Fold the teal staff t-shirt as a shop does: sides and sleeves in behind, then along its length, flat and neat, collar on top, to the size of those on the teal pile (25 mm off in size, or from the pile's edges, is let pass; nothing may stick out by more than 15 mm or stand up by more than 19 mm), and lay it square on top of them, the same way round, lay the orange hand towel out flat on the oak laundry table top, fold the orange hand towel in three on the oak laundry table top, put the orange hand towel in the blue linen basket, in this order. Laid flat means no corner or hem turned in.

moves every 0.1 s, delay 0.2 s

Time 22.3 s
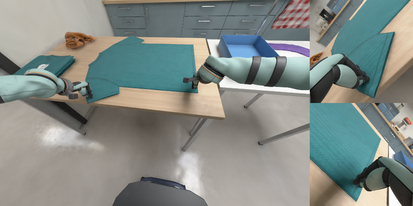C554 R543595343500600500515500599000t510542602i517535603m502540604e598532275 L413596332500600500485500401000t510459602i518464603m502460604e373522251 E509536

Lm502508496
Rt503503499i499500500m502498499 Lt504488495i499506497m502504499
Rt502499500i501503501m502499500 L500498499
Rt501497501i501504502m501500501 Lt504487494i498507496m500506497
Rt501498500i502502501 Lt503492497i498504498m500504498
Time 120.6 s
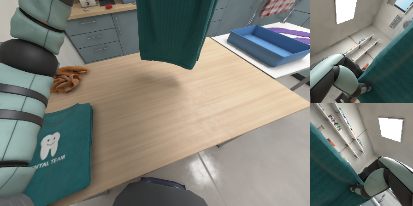C554 R535497362525571566526430566002t516522604i518538604m503536605e573488264 L490497379525571566474570434003t511479604i518464603m503463605e426530302 E509536

R500498501501501499500 L501497502500501500500
R500498499
hold
hold
hold
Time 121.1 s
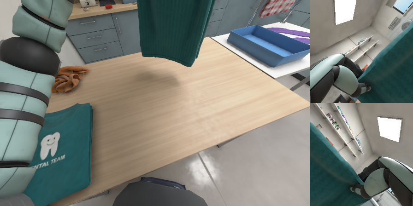C554 R535497364527570566526429565002t516522604i518538604m503536605e570489265 L490497382527571565473571435003t511479604i518464603m503463605e428529302 E509536

L500498498
R501498498
R502498498 L501497497
hold
L501498498
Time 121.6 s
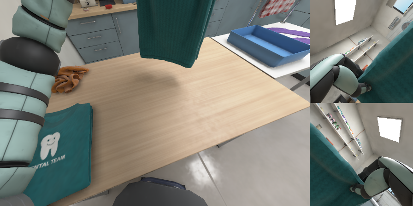C554 R535497364527570566526429565002t516522604i518538604m503536605e570489265 L490497382527571565473571435003t511479604i518464603m503463605e427529302 E509536

hold
hold
hold
hold
B500500502
B498498510
